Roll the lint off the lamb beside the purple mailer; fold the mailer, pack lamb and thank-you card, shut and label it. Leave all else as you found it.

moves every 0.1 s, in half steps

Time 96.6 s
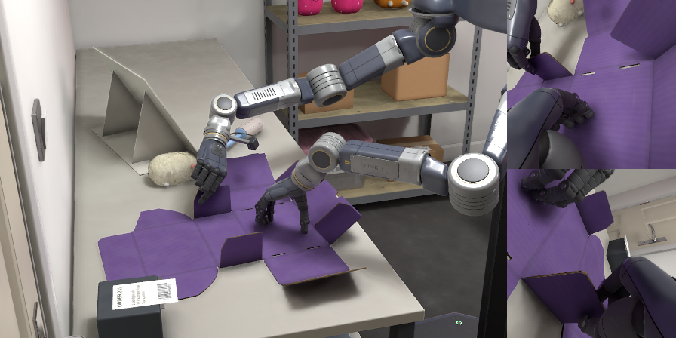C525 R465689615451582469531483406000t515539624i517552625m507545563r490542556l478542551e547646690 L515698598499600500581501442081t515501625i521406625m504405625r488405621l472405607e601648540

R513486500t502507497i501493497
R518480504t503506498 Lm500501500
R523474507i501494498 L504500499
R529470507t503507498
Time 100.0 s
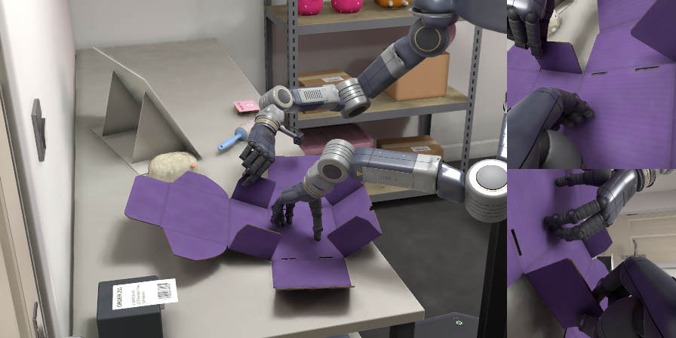C525 R490682622438571466531483406000t519539624i519551625m507545563r490543556l478542551e567664716 L523698592499600501566501425081t515501625i521406625m503404625r487405622l472405607e608649535

R465494491501502498500 L488508511497486497500
R461494489 L486508512497484497500m502504501
R462494488501500498500 L484508511499482497500m502504501
R464494488 L486508512499482497500
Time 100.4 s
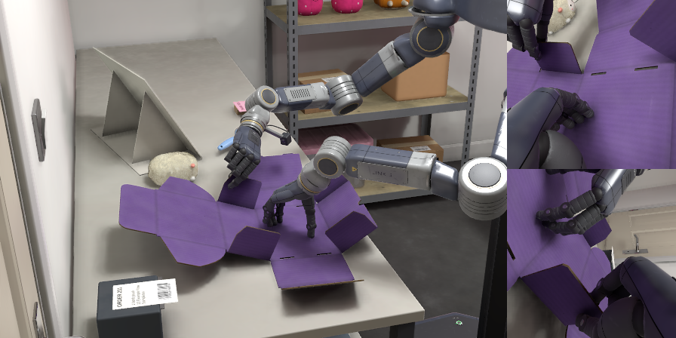C525 R483682620439572467530483406000t519538624i520551624m507545563r490543556l478542551e560660711 L519698594499600501574501433081t515501625i521406625m504404625r487405622l472405607e605649537

R466494489501502498500t499517493i500485493 L488510511499484497500m502504501
R471494491e475478481 L489510509497486497500m502505501
R477494493 L493510508497488495500
R485496495500500500500 L496510507499492496500
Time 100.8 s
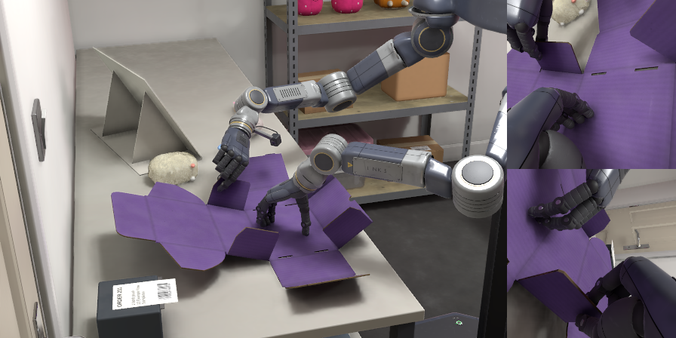C525 R476682618440573468529483406000t519538624i521551625m507545563r490543556l478542551e556656707 L515698596499600501582501442081t515501625i521406625m504405625r487405622l472405607e603648539

R490494497 L501510504499496497500m501505502
L505514504497498497500
L506518502
L508518502
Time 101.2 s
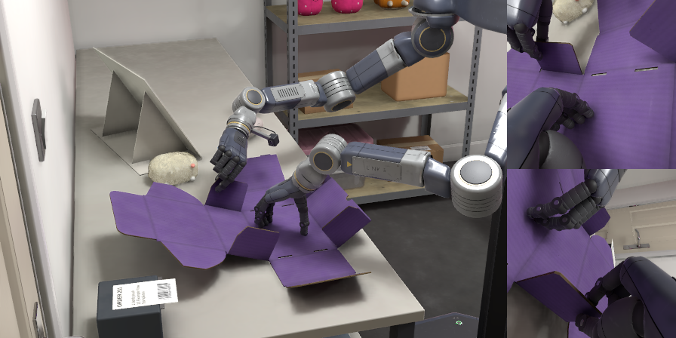C525 R475682617440573468529483406000t519538624i522551625m507545563r490543556l478542551e555655706 L514698596498600500583502444081t515501625i521406625m504405626r487405622l472405607e602648539

R499494502 L508518502
Lt501499500
Lm502505501
R502494501 Lt501498500
R506496500499504502500
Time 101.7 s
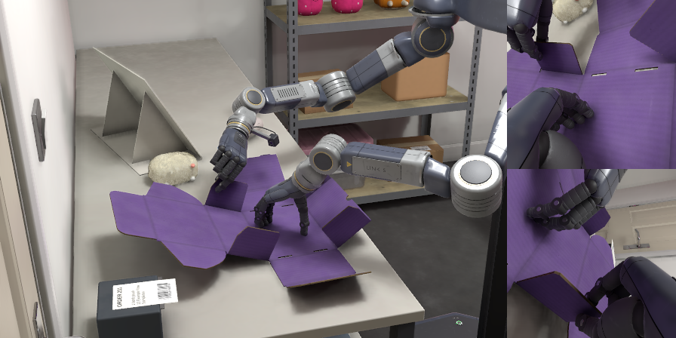C525 R475682617440573468529483406000t519538624i522551625m507545563r490543556l478542551e555655705 L514698596498600500583502444081t515502624i521406625m504405625r487405622l472405607e602649539

R513498500499506502500
R520492502
R528486505 Lt501497500
R538486506501500503500
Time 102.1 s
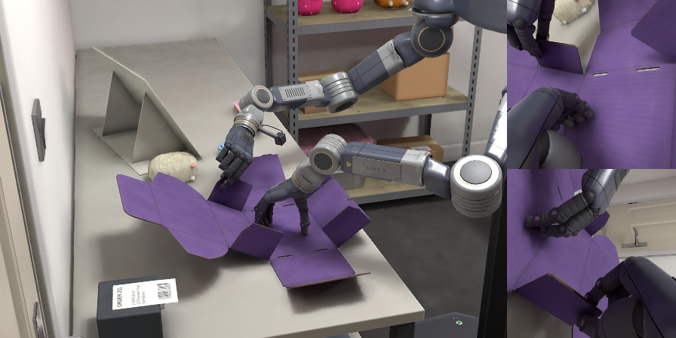C525 R479680618438573469527483405000t518539624i521551625m507545563r490543556l478542551e557657708 L514698596498600500583502444081t515502624i521406625m505406625r487405622l472405607e602649539

R544484506 Lm500505501
R548486507499500502500e521510526 Lt500496501
R548492507499500502500t502517493e523512526
R548498507499500502500e527516521 Lt501495501m499504501
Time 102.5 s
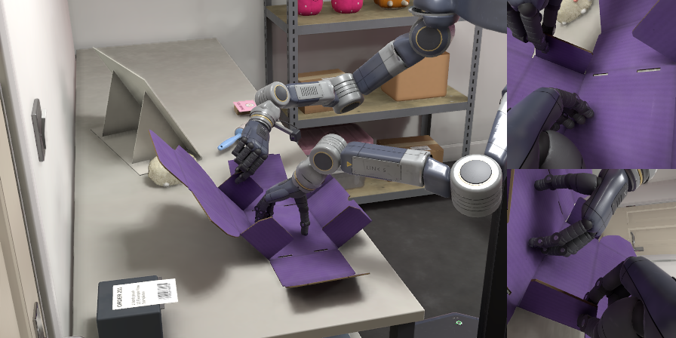C525 R488678620436571469527483405000t517539624i521551625m507545563r490543556l478542551e562660714 L515698597498600500582502443081t515502624i521406625m505407625r487405622l472405607e602649539

R547502509e528520518
R546508509500500500500e529520516 Lm499503501
R542512507
R534514507 Lm499503501
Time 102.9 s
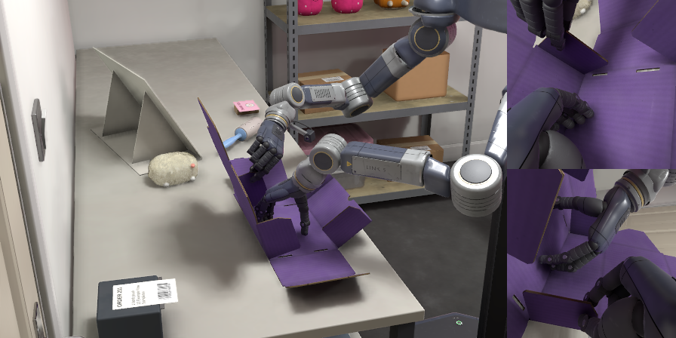C525 R496679622435569469526483405000t516540623i521552625m507545563r490543556l478542551e568664718 L515698597498600500582501443080t515501624i521406625m505406625r487405622l472405607e602648539

R526514504500498500500t504516494i498484492 Lt501495501
R516512501 Lm499503501
hold
Lm499503501
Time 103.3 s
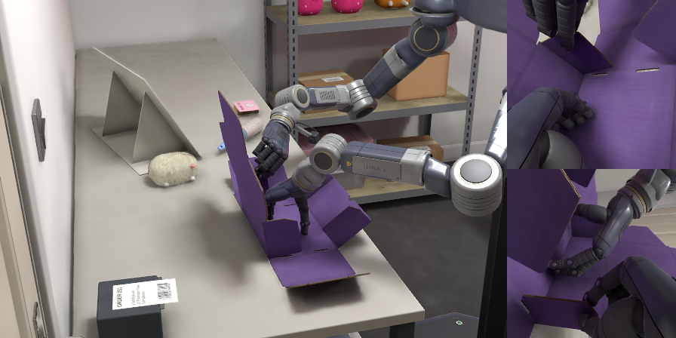C525 R499680622434568469527482405000t516540623i522551625m507545563r490543556l478542551e572666719 L515698597499600500582501443080t514501624i521406625m504406625r487405622l472405607e602648540

Rt506516494i498483492 Lt502495500
R505506497503500497500t506520492i498480490
R515510501t507529485i502471482
R522514503501502498500t509531484i506471483 Lt502495501
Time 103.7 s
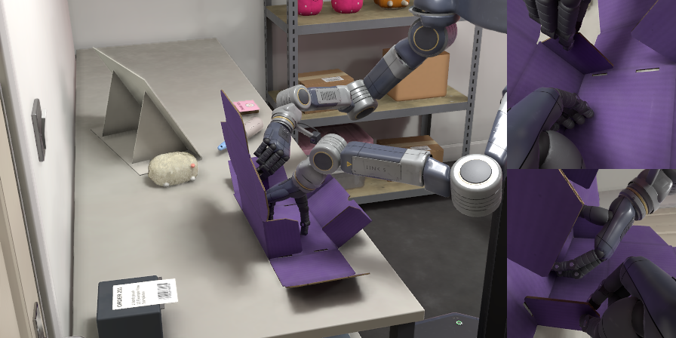C525 R500681623434569470526483405000t514540623i517552625m507545563r490543556l478542551e572667719 L515698597498600500582501443080t515501624i521406625m504406625r487405622l472405607e602648540

R520514502t510531484i506471483 Lm499502501
R515510501 L506510496
L515478494499502496500e499484489
L522440490501504498500e503470478
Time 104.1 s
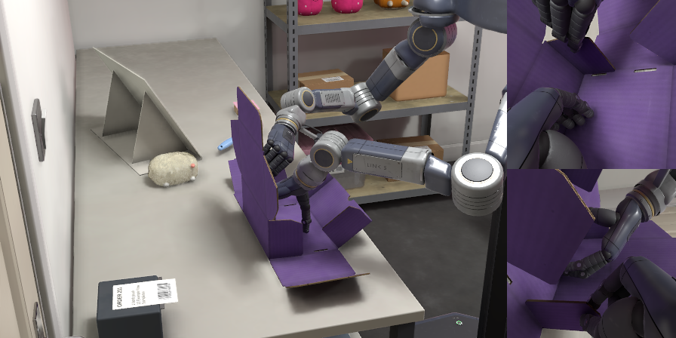C525 R502682623434569470525482405000t514541623i517552625m507545563r490543556l478542551e575669719 L517694596500600500581500442075t516497625i521406625m503408626r487405622l472405607e602647538

R506506500503500499500 L526418492501508503500t500502500m501500500e509470473
L530424493505512504500t499504499m501498499e512478477
L527444494508518507500
L527462494511522510500
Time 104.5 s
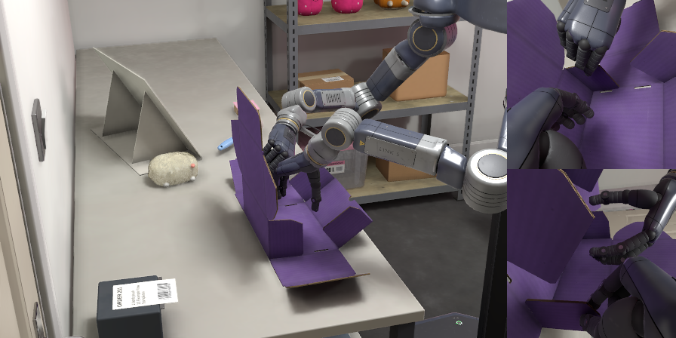C525 R502681623434569470525483405000t514541623i517552625m507545563r490543556l478542551e575669719 L522680594495600505574507433079t515500624i521406625m504406625r487405622l472405607e606643533

L528472492515524513500
L528476492517526514500
L528476492515526513500
L527476494514526515500
